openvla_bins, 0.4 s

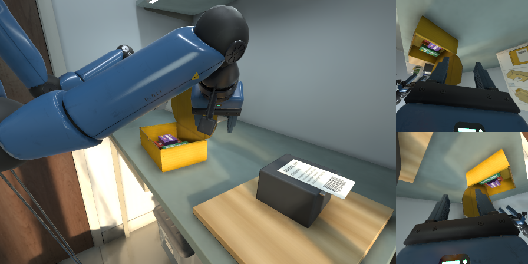R 40 -17 455, 4 50 86, -100 -3 6, 61. L -183 -149 817, 57 82 0, 43 -30 85, 60. Base. Camera 298, 1 -94 -34

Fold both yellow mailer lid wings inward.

142 113 151 124 82 112 166 157 122 125 129 172 147 162 127 128 128
